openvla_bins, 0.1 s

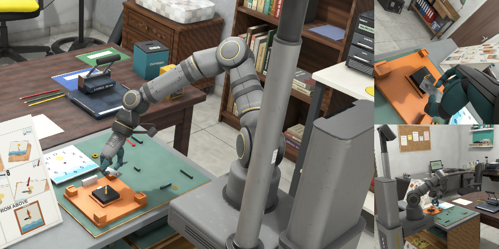R -218 138 1541, -9 87 49, -61 34 -71, 11, tips 15 23 90, 15 55 92, 6 37 55. Base. Camera 974, 10 -86 -49

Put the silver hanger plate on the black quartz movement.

125 131 125 127 135 132 21 128 128 128 128 128 128 128 128 128 128 128 128
